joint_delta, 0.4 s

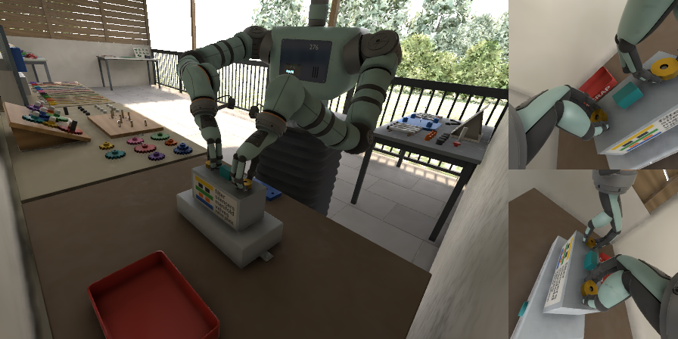R joints 73 28 -65 74 85 -60 23, 567 23 933, 0 0 -100, 61 79 1, 19, tips 8 22 104, 21 52 105, 7 57 105. L joints 43 12 -13 89 41 -104 56, 590 142 933, 1 0 -100, -100 3 -1, 19, tips 18 -23 104, 21 -56 106, 3 -53 104. Torso joints 285. Base. Camera 953 400 1185, -75 -49 -44, -58 81 7

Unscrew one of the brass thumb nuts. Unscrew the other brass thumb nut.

R499471542406668456208503t500499500i500502500m500501500 L519501453488466438690504t492502500i501501500m501496501 B500500500
